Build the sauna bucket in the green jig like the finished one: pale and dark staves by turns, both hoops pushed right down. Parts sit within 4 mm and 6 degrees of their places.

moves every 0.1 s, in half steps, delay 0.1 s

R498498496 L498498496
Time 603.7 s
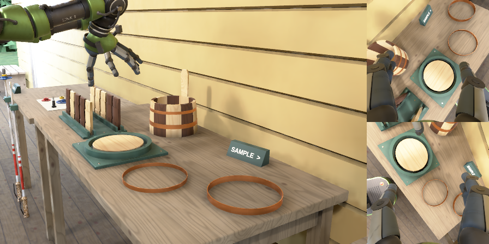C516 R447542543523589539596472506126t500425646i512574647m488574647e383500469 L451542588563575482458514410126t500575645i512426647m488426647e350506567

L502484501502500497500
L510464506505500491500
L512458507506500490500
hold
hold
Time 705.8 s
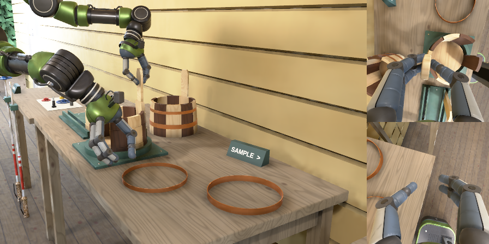C516 R464575455539581456437490423043t500469645i512530647m488530647e362516517 L461555592525594476416508446004t500510644i512489646m488489646e377487611

L496512500
L496510502
L496512502
L497512501
L496512500
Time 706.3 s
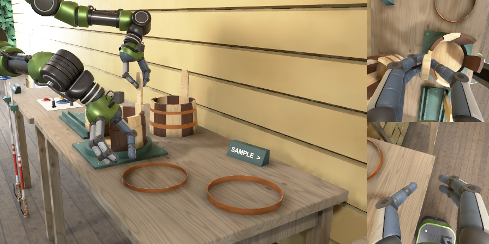C516 R464575455539581456437490423043t500469645i512530647m488530647e362516517 L461558592524594475416507445004t500510644i512489646m488489646e377486611

L496512500
L496512500
L497512501
L497510501
L495508501
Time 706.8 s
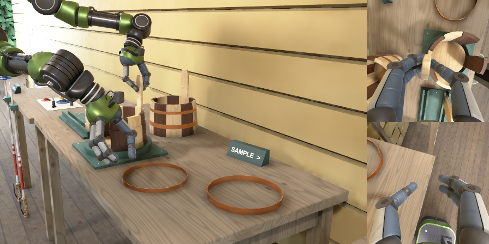C516 R464575455539581456437490423043t500469645i512530647m488530647e362516517 L461561592524594475416507446004t500510644i512489646m488489646e378485611

L496504500
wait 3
L496500502
Lt500482491i500516492m500516492
Lt500497499i500503499m500503499
L497498501t500501500i500499500m500499500
Lt500502500i500498500m500498500
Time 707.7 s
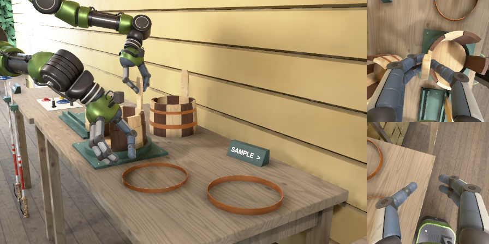C516 R464575455539581456437490423043t500469645i512530647m488530647e362516517 L461562592524594475416507446007t500512645i512488646m488487646e379484611

Lt500503500i500497500m500497500
Lt500506500i500494500m500494500
Lt500517500i500485500m500485500
Lt500516500i500485500m500485500
L495488501t500512500
L492470505t500505501
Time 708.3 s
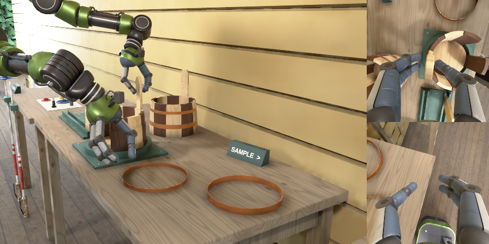C516 R464575455539581456437490423043t500469645i512530647m488530647e362516517 L461562592524594475416507446033t500526645i512476646m488476646e379484611

L489446507502498497500
L487422511501492491500
L481414512500490481500
L477420514501488468500
L469438517505496456500
